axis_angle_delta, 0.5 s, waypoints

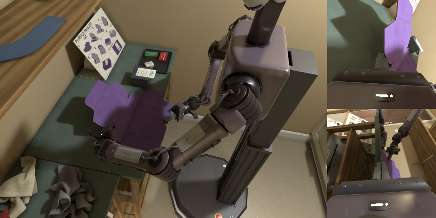R 355 -47 802, 57 82 0, 0 0 100, 2. L 628 133 850, 41 -80 -44, -55 -61 58, 0. Base. Camera 185 756 1823, 15 -64 -75, -96 -27 4

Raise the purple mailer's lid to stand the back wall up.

right position: -0.1 0.3 0.0; rotation: -0.02 -0.04 1.00 1.2; gripper: 0.0
left position: -6.2 -2.0 5.7; rotation: -0.66 0.64 -0.39 31.7
base: 0.0 0.0 0.0
